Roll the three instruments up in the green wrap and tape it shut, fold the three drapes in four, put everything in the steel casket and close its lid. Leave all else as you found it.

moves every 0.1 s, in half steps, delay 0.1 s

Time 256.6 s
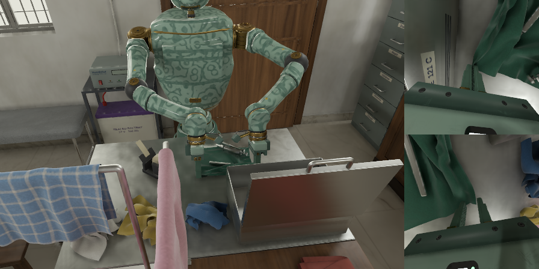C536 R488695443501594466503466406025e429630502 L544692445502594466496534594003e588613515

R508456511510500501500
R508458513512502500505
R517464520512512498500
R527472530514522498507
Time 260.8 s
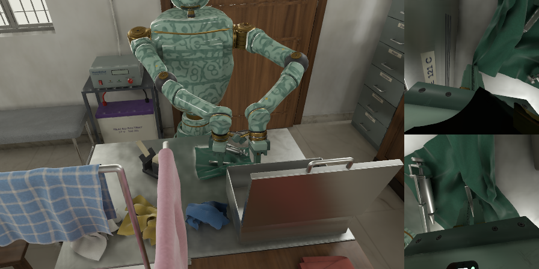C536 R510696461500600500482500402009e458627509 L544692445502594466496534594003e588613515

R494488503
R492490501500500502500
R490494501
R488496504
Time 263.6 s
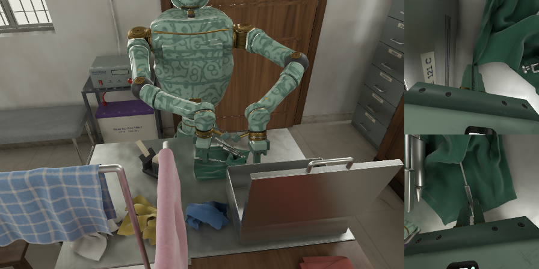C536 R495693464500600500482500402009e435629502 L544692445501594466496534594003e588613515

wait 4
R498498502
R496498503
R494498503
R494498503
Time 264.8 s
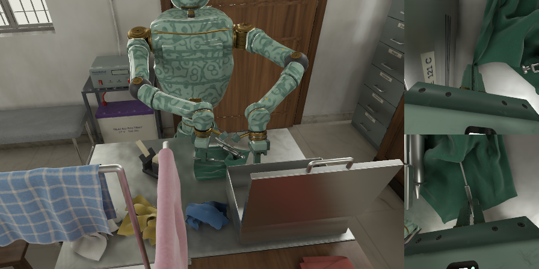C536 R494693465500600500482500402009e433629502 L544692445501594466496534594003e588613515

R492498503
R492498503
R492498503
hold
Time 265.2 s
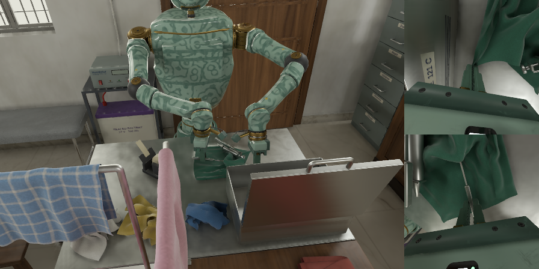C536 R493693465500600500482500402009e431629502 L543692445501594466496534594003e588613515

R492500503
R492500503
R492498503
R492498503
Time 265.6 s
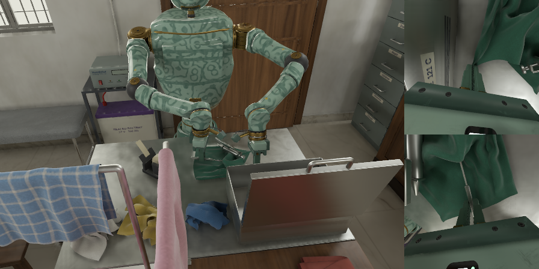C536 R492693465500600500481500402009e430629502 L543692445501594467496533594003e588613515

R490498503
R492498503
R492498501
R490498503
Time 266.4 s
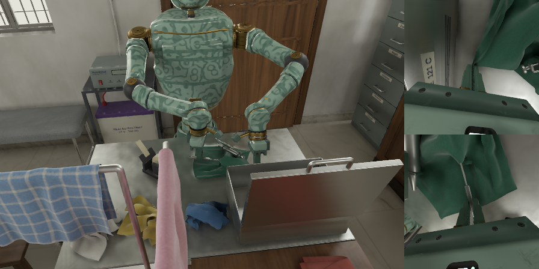C536 R489693466500600500482500402009e427629502 L544692445501594466496534594003e588613515

hold
hold
R498498500
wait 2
L500502500
L496508501498500500500
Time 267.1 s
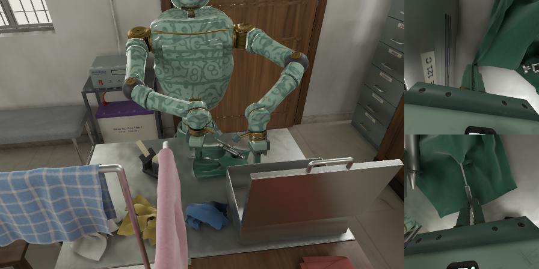C536 R488693466500600500482500402009e426629502 L544692445501594466496534594003e588613515

L494510503
L494510503498500500510
L496506503500500500507
L498502502500500500510
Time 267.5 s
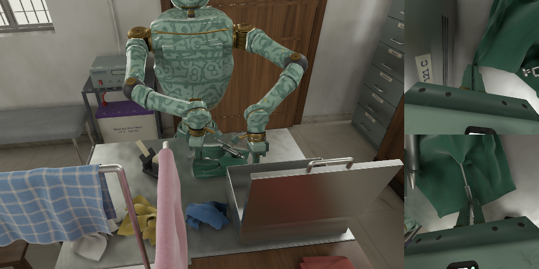C536 R488693466500600500482500402009e426629502 L543694445501594465496535594010e587615514

R500498502498500498500
L500498502500500500509
R500500500500500500500 L501482504504500499500
L499460510508500501510e504470499
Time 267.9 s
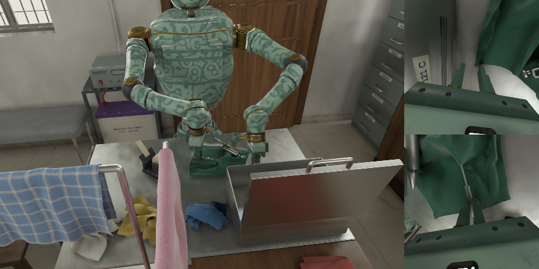C536 R488693466500600499482500402009e426630502 L543695445501594465496535594030e587615514

R500498502 L498446512510500501500
L498444514512500500517
L487456522517500504500
L472470532519500507517
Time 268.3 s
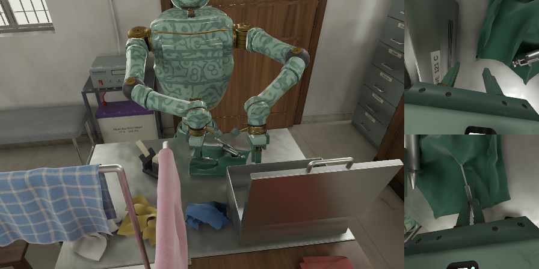C536 R488693466500600500482500402009e426629502 L543685448501596472496528596057e588608514

L461476540521502507500
L460476542523502509516
L460476542523500509500
L462478542523500509500
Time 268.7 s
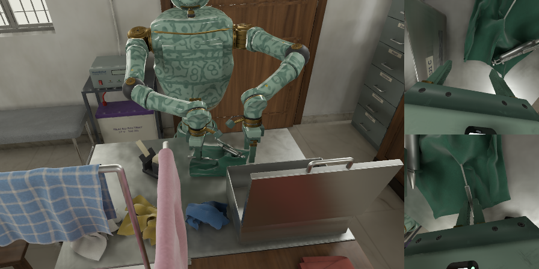C536 R488693466500600500482500402009e426629502 L537680454496599485496515599087e587605513

L472484530517502506500
L488492514
hold
hold
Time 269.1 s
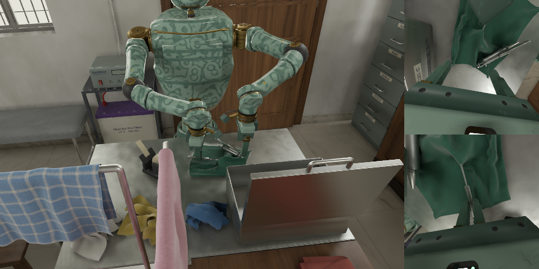C536 R488693466500600500482500402009e426629502 L530676462491600499496501600090e585603512

L486526488501498496463
L471552478501498492460
L462562473500500488460
L466556477500500488466
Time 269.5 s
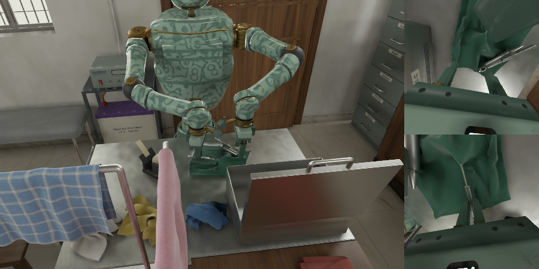C536 R488693466500600500482500402009e426629502 L527681459494600500495500600050e579606509

L480542487
L493530495e481512493
L498524500
L500522500
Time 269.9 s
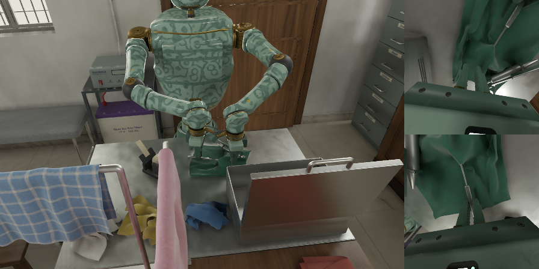C536 R488693466500600500482500402009e426630502 L522691456500600500495499600016e570611505

L500522500
L500520502
L500512502
hold
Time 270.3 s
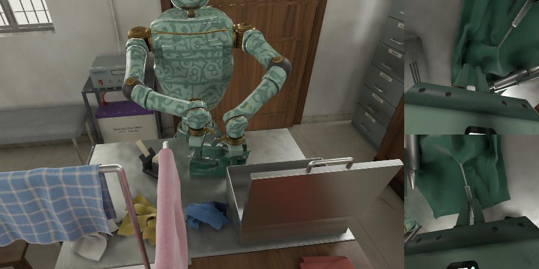C536 R488693466500600500482500402009e426630502 L522696456499600500495500600016e569614505

hold
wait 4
L500502502
L500506502
L500506500
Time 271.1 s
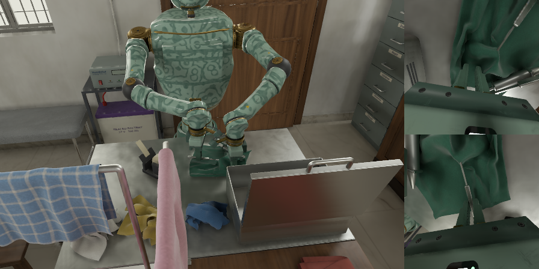C536 R488693466500600500482500402009e426630502 L522697456499600500495500600016e569615505

L498508500
hold
L500506502
hold
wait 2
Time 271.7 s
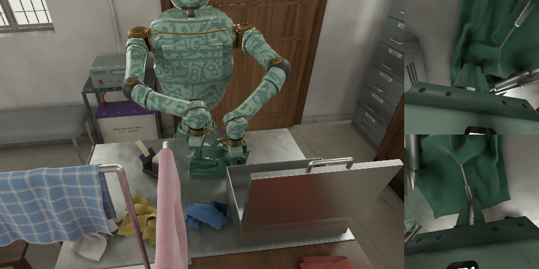C536 R488693466500600500482500402009e426630502 L522697456499600500495500600016e568615505

R498498500
R492500503500502500500
R489500506
R489500506500502500500
R490498503500502500500
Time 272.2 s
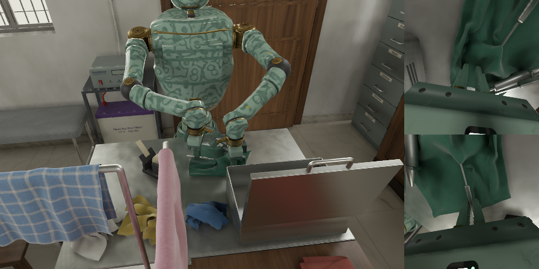C536 R487693467500600500481500402009e424630502 L522697456499600500495500600016e568615505

R490498503500502500500
R489500506500504500500
R489500506
R487498506500502500500
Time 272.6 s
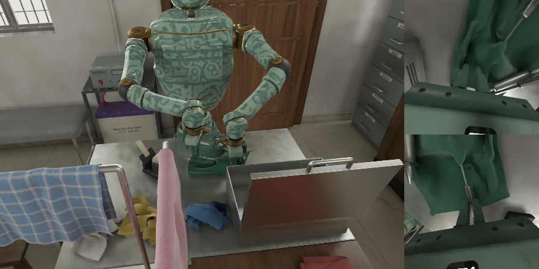C536 R485693468500600500478500402009e422630502 L522697456499600500495500600016e568615505

R488498504500502500500
R489500506500502500500
R489500506500502500500
R489500506500504500500
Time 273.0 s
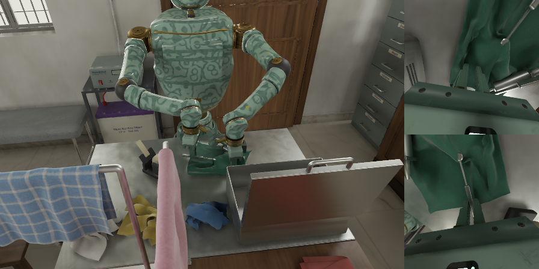C536 R482693469500600499477499403009e419630502 L522697456499600500495500600016e568615505

R489498506
R491500505502502500500
R490500503
R489500506500502500500
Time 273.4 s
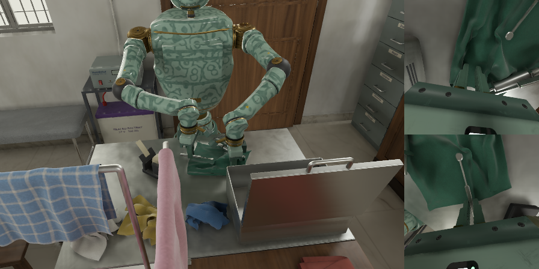C536 R480693470500600500475500403009e416630502 L522697456499600500495500600016e568615505

R489500506500504500500
R491500505
R490500503500502500500
R490500503500502500500
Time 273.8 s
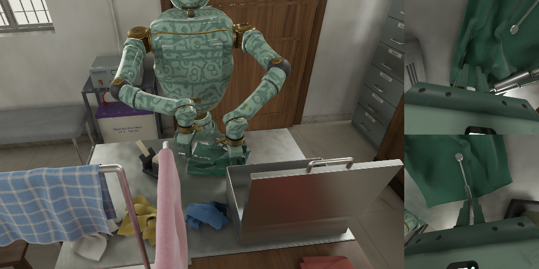C536 R478693471500600500473500404009e413630502 L522697456499600500495500600016e568615505

R491500505500504500500
R491498505
R489498506500502500500
R489500506500502500500
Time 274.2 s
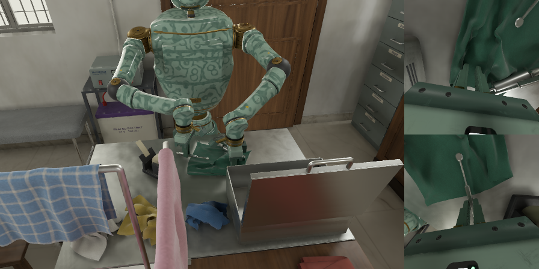C536 R475693472500600500471500404009e411630503 L522697456499600500495500600016e568615505

R491500505500504500500
R490500503
R490500503500502500500
R491500505
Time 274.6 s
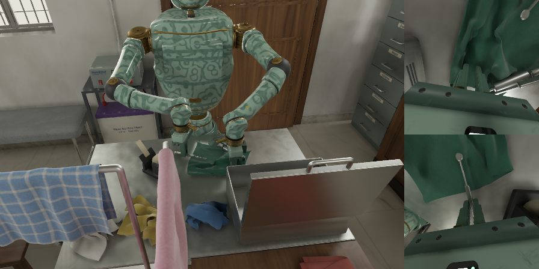C536 R473693473500600499469500405009e408630503 L522697456499600500495500600016e568615505

R491500505500502502500
R489500506500504502500
R488498504500504500500
R488498504
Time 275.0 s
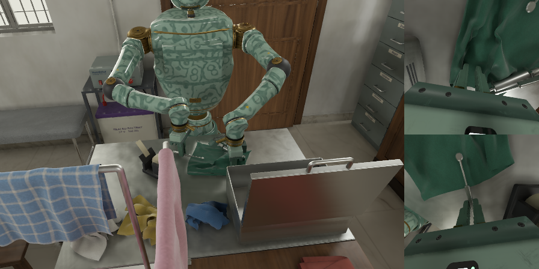C536 R471693474500600499467499406009e406630504 L522697456499600500495500600016e568615505

R491500505502502500500
R493500505
R496500503500502500500
hold
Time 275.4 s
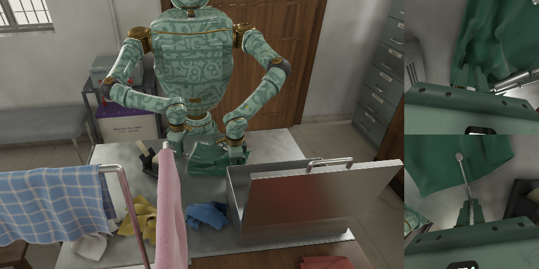C536 R469693475500600500465500406009e404630504 L522697456499600500495500600016e568615505

hold
R489500506500488500500 L502494502500500498504
R476500514500478500500 L502482502500500498507
R470500518500476500500 L500474500
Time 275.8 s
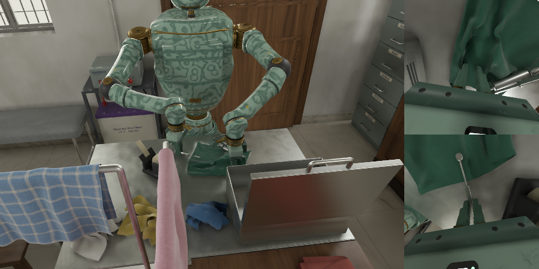C536 R468693475500600500468500405009e402630505 L522697456500600500495500600019e569614505

R470500518500476500500 L498472502500500500504
R470502516500474500500 L500472502
R470502516500474502500 L500472502502500500503
R472502518500476502500 L500472502
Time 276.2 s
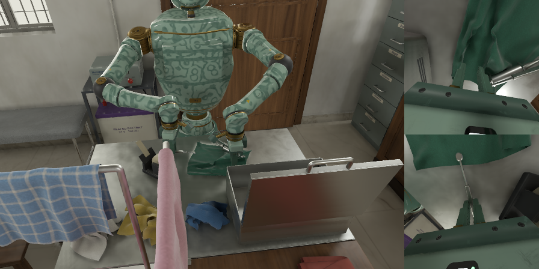C536 R460694479500600499489500401009e395630507 L522690456500600500495500600030e570611505

R474502516502478500500 L501472504500502500505
R483502511502486500500 L504476514500512500500
R495504505500494500500 L507478523500524500505
R500506500 L510480527500528500500
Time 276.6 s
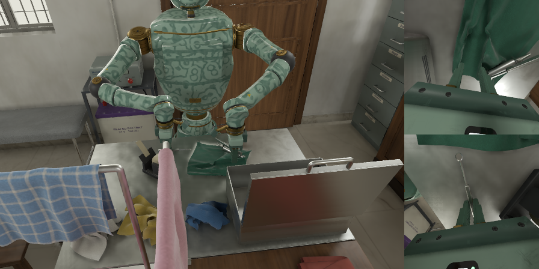C536 R456694482500600500503500400009e390631510 L523685458500600500502500600040e572608506

R500506500 L510480527500530500505
R500506502 L508480527502530500500
R500506502 L508480529502530500505
R500506500 L508480529500530500500
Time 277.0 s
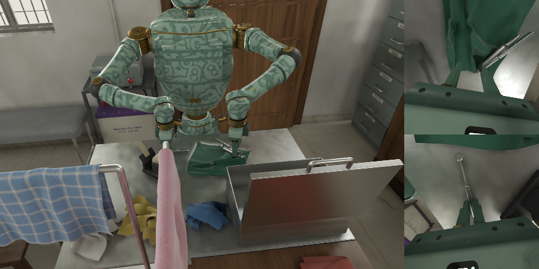C536 R456696482500600500503500400009e390632510 L525680463500600500524500597050e578606508

R500504500500500500508 L510480527500530500500
L506488527502528500500
R498502502500500500510 L500496526502526500503e509494505
R498502502500500500504 L498500525502526500500
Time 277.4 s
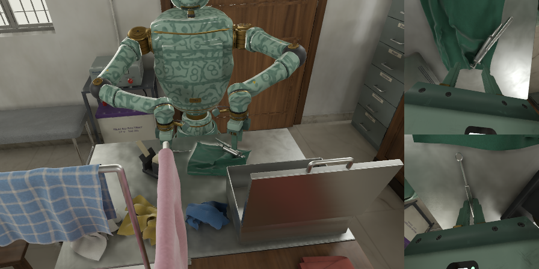C536 R456697482500600500503500400019e390632510 L526677469500600500545500589053e583604511

L498500525500528500500
R500498500500500500506 L498500525500528500500
R500498500500500500513 L498498525500528500503
L498500525500526500500
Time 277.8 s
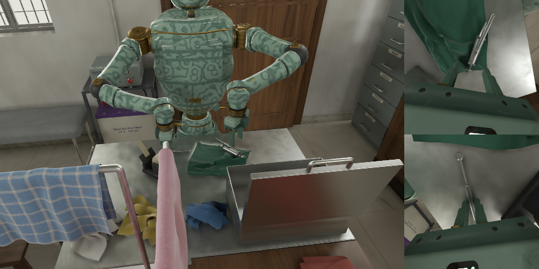C536 R456697482500600500503500400026e390632510 L526677474500600500563500578056e585604512

R500496500 L498500525502524500500
R502476502 L500500514502516500500
R504456501500500500504 L501498506500506500500
R506448501 L500498502
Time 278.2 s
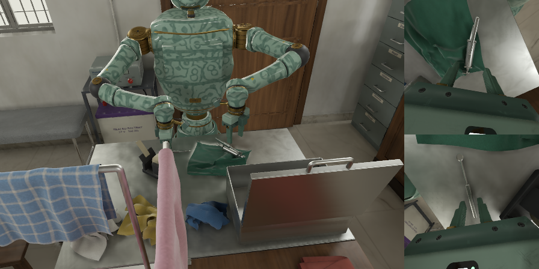C536 R456695482500600500503500400026e390631510 L526677478500600501573499568056e587605513

R507450503
R504468501 L500500500
R500488500500500502500
hold
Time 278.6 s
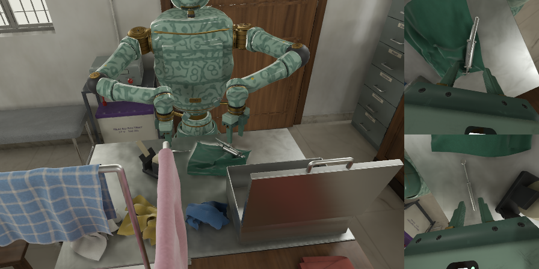C536 R457685482500600500503500400030e390625508 L526677478500600500573500568056e587605513

R500500502
L498502502500500500494
L492514503500496500500
L488528502500490500490
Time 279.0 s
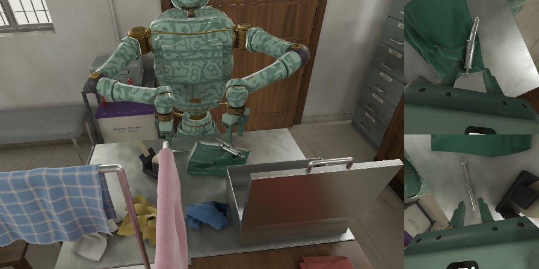C536 R457685482500600500503500400030e390625508 L526678478500600500573500568054e587605513

L486534502500488500500
L484536504498490500500
L490534503498494500500
L498532502
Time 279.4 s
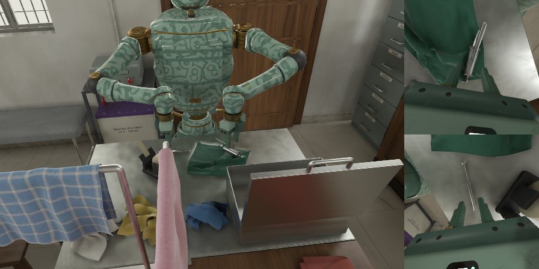C536 R457685482500600500503500400030e390625508 L522686479500600500568500574044e584609512

L500530500
L500532502
L500532502
L500530502
